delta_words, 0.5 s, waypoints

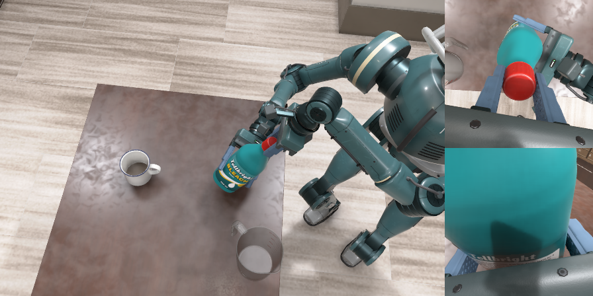R 66 1073 499, -50 25 -83, -84 -39 39, 82. L 145 917 508, -42 91 3, 24 8 97, 34. Camera 1197, 2 88 48, 100 -3 0

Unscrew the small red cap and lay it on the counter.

R right 1 up 1 tipnear 1 tipleft 1 close 9 L right 1 up 2 away 1 tipaway 28 ccw 58 tipright 2 close 34
